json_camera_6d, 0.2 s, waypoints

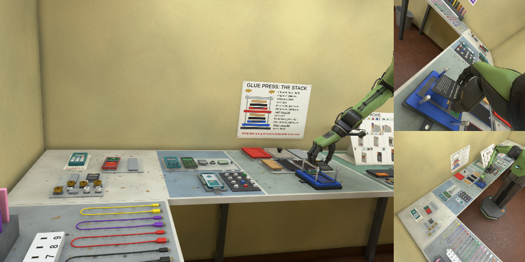R 533 133 1284, -12 93 35, -97 -3 -24, 50, tips 14 14 125, 24 79 125, 6 79 125, -10 43 57. Base. Camera 478, 7 -97 -23
{"arm": {"position": [0.533, 0.133, 1.284], "rotation": [0.213, 0.370, -0.904, -0.970, -0.034, -0.242], "gripper": 0.050, "thumb": [0.014, 0.014, 0.125], "index": [0.024, 0.079, 0.125], "middle": [0.006, 0.079, 0.125], "ring": [-0.010, 0.043, 0.057]}, "base": [0.000, 0.000, 0.000]}

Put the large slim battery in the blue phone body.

{"arm": {"position": [0.530, 0.170, 1.292], "rotation": [0.214, 0.369, -0.905, -0.970, -0.025, -0.240], "gripper": 0.035, "thumb": [0.014, 0.022, 0.124], "index": [0.024, 0.075, 0.125], "middle": [0.006, 0.077, 0.125], "ring": [-0.010, 0.042, 0.057]}, "base": [0.000, 0.000, 0.000]}
